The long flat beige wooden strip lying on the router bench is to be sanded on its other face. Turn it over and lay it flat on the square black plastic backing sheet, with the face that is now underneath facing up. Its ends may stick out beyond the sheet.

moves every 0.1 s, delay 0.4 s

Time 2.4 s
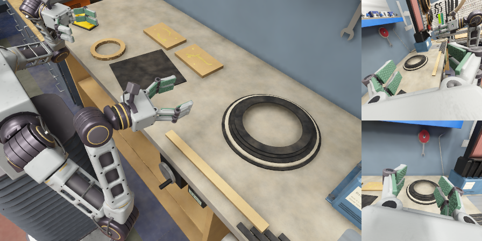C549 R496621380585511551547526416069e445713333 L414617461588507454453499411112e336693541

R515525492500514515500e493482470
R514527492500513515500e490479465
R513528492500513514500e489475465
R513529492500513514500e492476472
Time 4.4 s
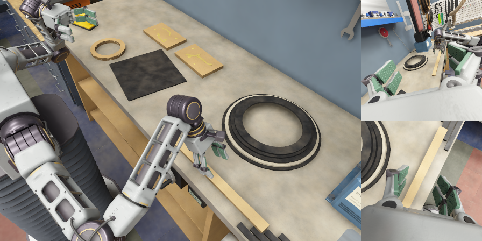C549 R523683366536591479432510427070e445666303 L414617461588507454454499411112e336693541

R499502498501504504500e500471505
R498501499
R498499500
R498499500500500500500
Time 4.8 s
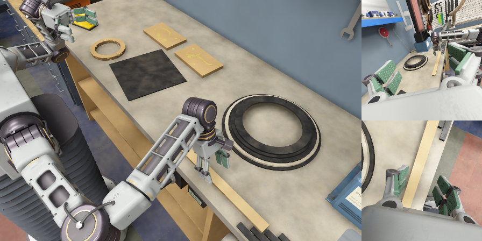C549 R524688365522594476424501435070e445647304 L414617461588507454453499411112e336693541

hold
hold
hold
hold
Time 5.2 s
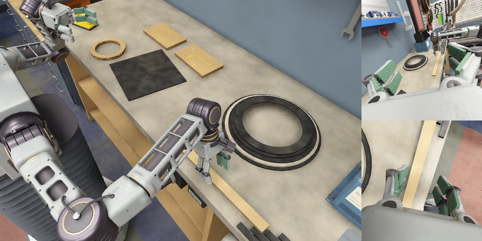C549 R524689365520595476423500436070e445644305 L414617461588507454453499411112e336693541

R497497499
R496496499
hold
hold
R504502502
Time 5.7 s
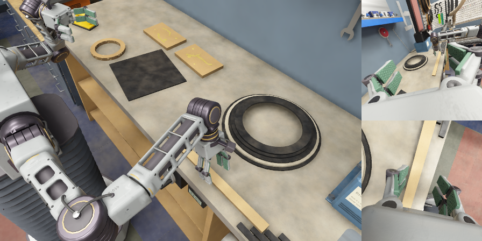C549 R524688365520595476423500436070e445644305 L414617461588507454453499411112e336693541

R511508505
R512517503500501499500
R510523499500501499493
R507525495
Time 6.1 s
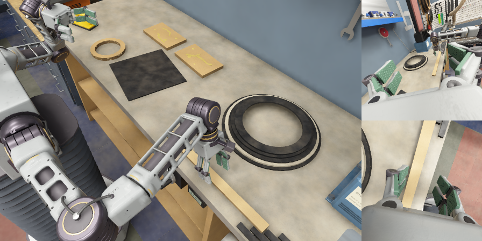C549 R525689365520595476423500436070e445643305 L414617461588507454453499411112e336693541

R505521494500500500486
R502516495
R500511496500500499496
R499507497
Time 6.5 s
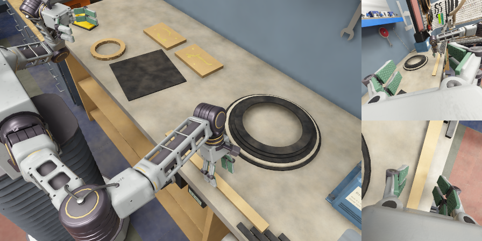C549 R530698365520595475422500437063e447639308 L414617461588507454454499411112e336693541

R499503499
R499500499
hold
R498498499500500500460
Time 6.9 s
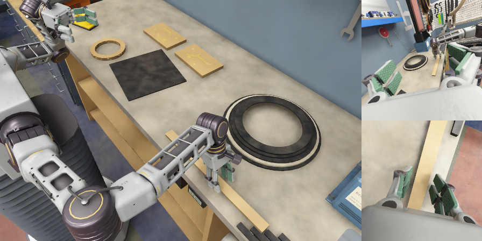C549 R531704363520595475422500437052e447641308 L414617461588507454453499411112e336693541

R498498500500500500460
R498498500500500500460
R498498500500500500490
R498498500500500500490
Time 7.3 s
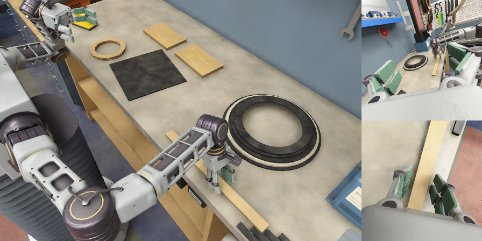C549 R531705363520595475422500437044e447642308 L414617461588507454453499411112e336693541

R498498500500500500490
hold
R498497499
hold
hold
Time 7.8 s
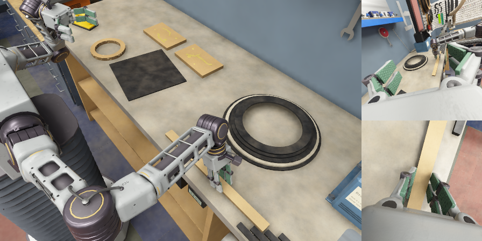C549 R532705364520595475422500437034e447641308 L414617461588507454453499411112e336693541

hold
R497492500 L497500507498500501460
R497485501 L496503513496500503460
R495475505 L496506521494500504460
R492467509501499499500 L496508525493500505462
R489462515504495495500 L496508528491500507500
R487462520507492492500e494521488 L495508527491500507500
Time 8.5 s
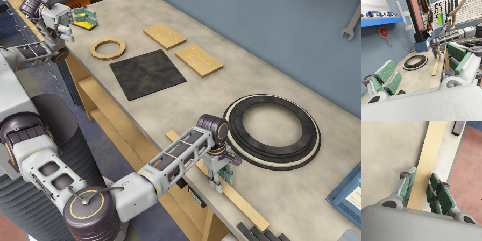C549 R531704363520595475422500437034e447641308 L414618463588508453453497412109e334695541

R487469519508491492500 L496508523492500507500
R488477517508491493500 L497507520493500506500
R489480519508490493500 L498505520493500505500
R486479523510489492500e501545502 L498507522492500506500
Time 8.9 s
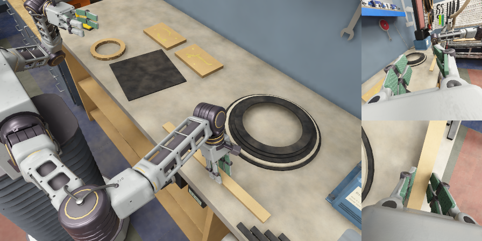C549 R529690369526594480426506434034e445643305 L413621473587510452454483413065e326701541

R483477527511489491500e500540503 L498508523491500507500
R481476529512488491500e500533505 L497507523490500507500
R480475532513487491500e499525504 L498507521490500508500
R479477534514487492500 L499507520490500508500
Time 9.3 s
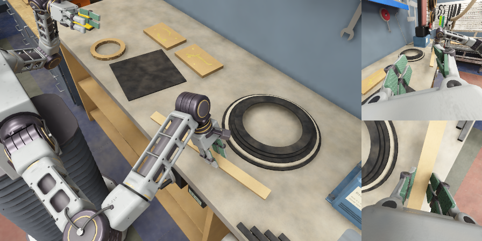C549 R524680377538592496437523425034e445664304 L412625482586512451456469416065e321705540

R479478536514488493500 L500507518491500507500
R478478538515488494500 L500507517491500507500
R477479539515487494500 L500507516491500507500
R475480541515487495500 L500506515490500507500
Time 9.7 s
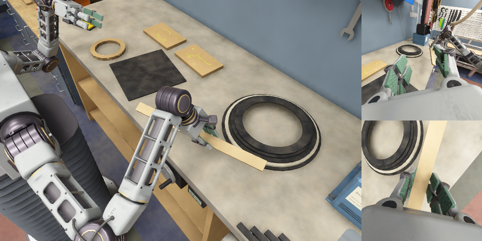C549 R517671390549585520456544422034e445677306 L412628491585514449460453421065e317708539

R474481541515488496500 L500505514490500507500
R473481543516487496500 L501505512491500508500
R473482545516487497500 L501505511491500508500e502502498
R473483545516487498500 L502505510491500507500
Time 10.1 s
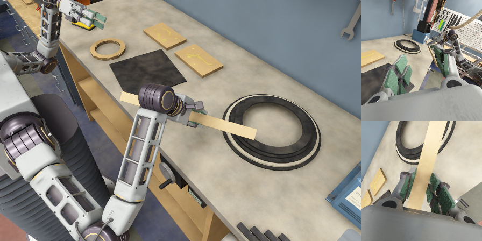C549 R508663406550573545474563427034e445683308 L412632499583516446466438429065e315710538

R472484546516487498500 L503505509490500507500
R471486546516487499500 L502504507491500507500
R470486547516488500500 L502504506491500507500
R470487548517487501500 L503504505491500507500
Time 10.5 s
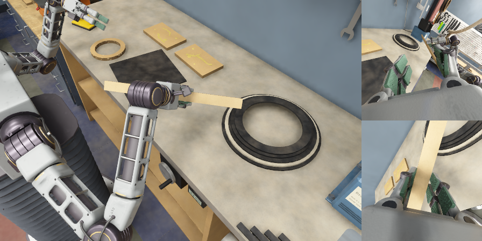C549 R497655424543558569490579439034e447686312 L413635504581517444473425439065e315710537

R470488548517487501500 L504504503490500508500
R471490548516487502500 L504503502490500508500
R470491549516487502500 L505502501491500507500
R469492549516487503500 L505502500491500507500
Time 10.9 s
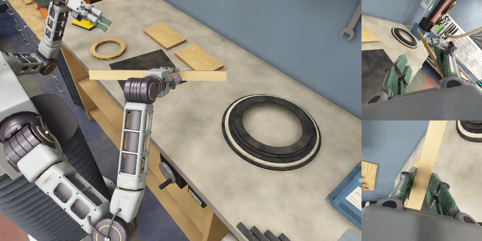C549 R485649444530540586501591458034e451691319 L415637507579517441482415450065e315710537

R469494548516488504500 L505502498490500507500
R470495547516488505500 L505502496490500507500
R470496546515488506500 L506502495491500507500
R473497543513489506500 L506501495492500506500
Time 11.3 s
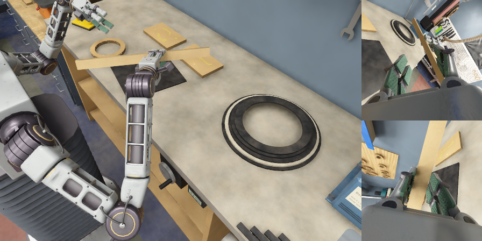C549 R473646464512519597505598480034e454701335 L418639508577518439492408463065e316710537

R476499537512490505500 L505501495493500505500e508502497
R480500529509492504500 L504500495494500504500
R486501521507494504500 L503499495496500503500
R491499512504496503500 L501498497498500502500
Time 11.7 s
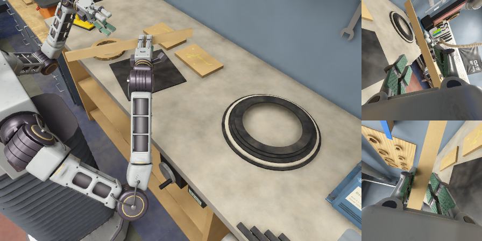C549 R461644484494498600499600502034e453712353 L421640506575517436502403476065e317710537

R494500507502498502500 L500498498499500501500
R497499502501499501500 L499499498
hold
L499499499500500500500
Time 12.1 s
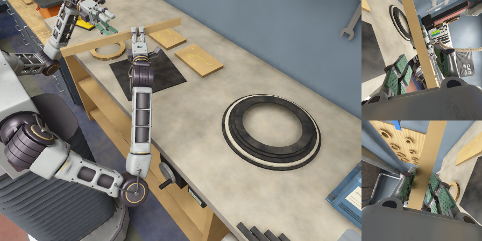C549 R453644496484485598493599514034e450717363 L423641505574516435508402484065e319710537

hold
hold
hold
R500499499 L498497498
